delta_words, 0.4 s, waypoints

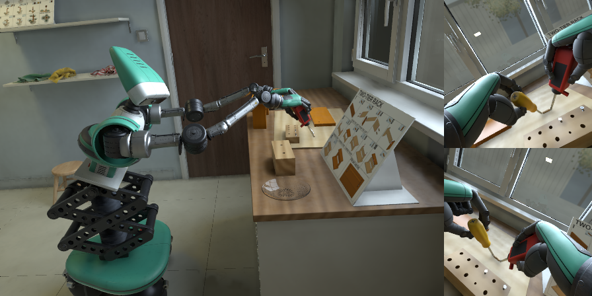R 309 410 1423, 45 83 35, 86 -50 9, 27, tips -4 25 121, 21 58 123, 5 74 125, -13 77 121, -27 70 110. L 312 412 1533, 52 78 -36, -77 61 18, 16, tips 16 -30 124, 25 -64 126, 6 -59 124, -10 -43 56, -22 -42 50. Base. Camera 1291, -3 36 93, 100 9 0

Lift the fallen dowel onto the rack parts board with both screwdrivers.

R left 1 up 1 near 2 tipaway 0 close 15t514545480i499496499m500477490r500493499l507499499 L left 1 away 2 tipaway 0 close 15t506456476i494534481m500513495r500500500l501500501
